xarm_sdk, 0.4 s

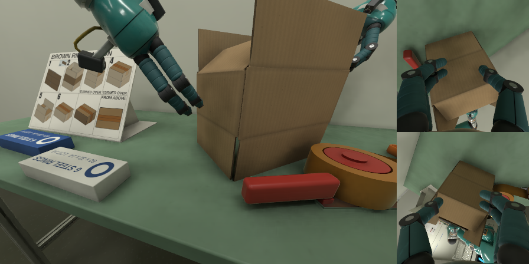R 536 -390 215, 4 63 -78, -82 -43 -39, 69, tips 0 -47 146, 12 39 147, -12 40 147. L 447 -25 150, 36 -57 -74, 92 12 36, 60, tips 0 39 146, 12 -38 147, -12 -38 147. Base. Head -8 22. Camera 197 -13 174, 92 -13 -37, -14 -99 0
right.set_servo_cartesian([536.4, -389.6, 215.3, -153.3, 29.6, -48.6])
right.set_gripper_position(465)
right.move_thumb(0.0, -46.6, 145.7)
right.move_index(11.5, 39.0, 146.6)
right.move_middle(-11.5, 40.0, 146.7)
left.set_servo_cartesian([447.1, -25.1, 149.6, 153.9, 34.7, 81.9])
left.set_gripper_position(402)
left.move_thumb(0.0, 38.9, 145.5)
left.move_index(11.5, -37.7, 146.7)
left.move_middle(-11.5, -37.8, 146.7)
base.move(0.0, 0.0, 0.0)
head.move(-7.9, 22.0)

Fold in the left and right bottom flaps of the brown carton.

right.set_servo_cartesian([529.1, -360.8, 136.3, -152.4, 34.5, -53.9])
right.set_gripper_position(348)
right.move_thumb(0.0, -38.9, 145.7)
right.move_index(11.5, 35.6, 146.6)
right.move_middle(-11.5, 36.5, 146.7)
left.set_servo_cartesian([449.3, -44.9, 138.5, 153.8, 34.7, 81.8])
left.set_gripper_position(404)
left.move_thumb(0.0, 38.7, 145.6)
left.move_index(11.5, -38.1, 146.7)
left.move_middle(-11.5, -37.7, 146.8)
